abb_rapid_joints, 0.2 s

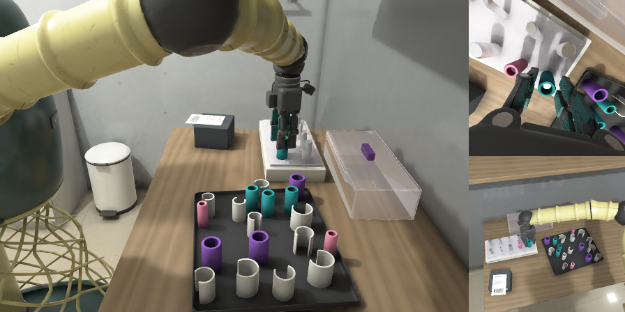R joints 114 26 61 96 110 71 -121, 769 -38 110, 0 0 -100, 3 -100 0, 41. Torso joints 556. Base. Camera 488 -894 526, 15 87 -47, 99 -17 0
MoveAbsJ [113.8,26.4,61.5,96.1,110.4,71.4,-120.5], vmax, fine, tool0;
g_MoveTo 41.4;
Set_torso [555.7];
Set_base [0.0,0.0,0.0];

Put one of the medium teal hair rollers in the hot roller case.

MoveAbsJ [113.8,26.4,61.5,96.1,110.5,71.4,-120.6], vmax, fine, tool0;
g_MoveTo 36.6;
